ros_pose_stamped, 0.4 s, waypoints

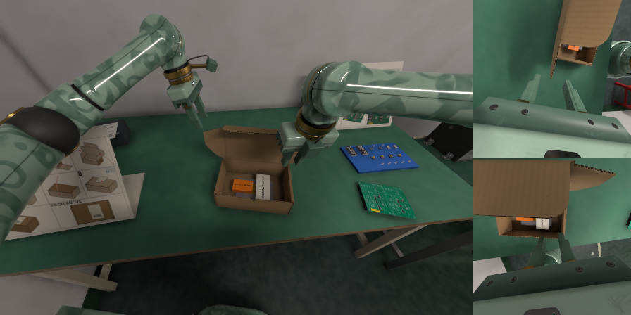R 469 -100 1017, 15 7 -99, 25 -97 -3, 25. L 584 164 1046, 0 -25 -97, -100 3 -1, 45. Base. Camera 156 8 1349, 68 7 -73, 11 -99 0
right_pose: {position: {x: 0.4685, y: -0.1001, z: 1.0171}, orientation: {x: -0.989, y: -0.122, z: -0.080, w: 0.026}}
right_gripper: {position: 0.0250}
left_pose: {position: {x: 0.5839, y: 0.1636, z: 1.0458}, orientation: {x: 0.692, y: -0.710, z: 0.091, w: 0.089}}
left_gripper: {position: 0.0453}
base: {forward: 0.0000, left: 0.0000, turn_left: 0.000}

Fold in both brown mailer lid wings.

right_pose: {position: {x: 0.4648, y: -0.1700, z: 1.0280}, orientation: {x: -0.926, y: -0.362, z: -0.090, w: 0.055}}
right_gripper: {position: 0.0430}
left_pose: {position: {x: 0.5838, y: 0.1638, z: 1.0457}, orientation: {x: 0.692, y: -0.710, z: 0.091, w: 0.089}}
base: {forward: 0.0000, left: 0.0001, turn_left: 0.000}
